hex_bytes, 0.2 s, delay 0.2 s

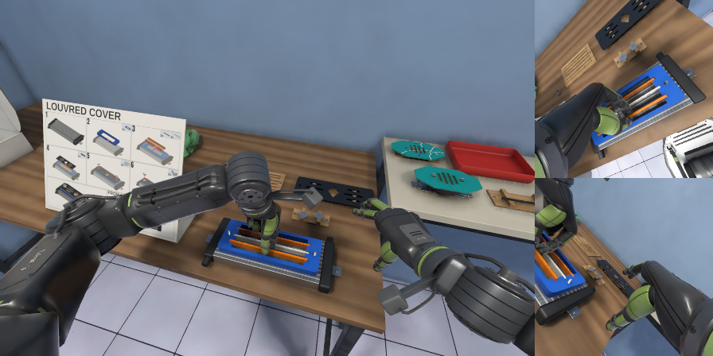R 206 419 311, -9 87 48, -18 -49 85, 96, tips 15 -10 124, 24 103 125, 6 104 125, -10 40 66, -21 39 60. L -1 469 326, -6 94 -33, -25 -34 -91, 2, tips 15 -37 125, 24 -54 126, 6 -54 125, -10 -41 61, -21 -40 55. Base. Camera 526, 0 64 77, 100 0 0

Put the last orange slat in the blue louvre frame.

8027FE7FC800800800000800800800800800800800800800800800800800800800800800800800800800D888008118017FF7E77FF7FF7D18018027FE81B7FB80081C800800800
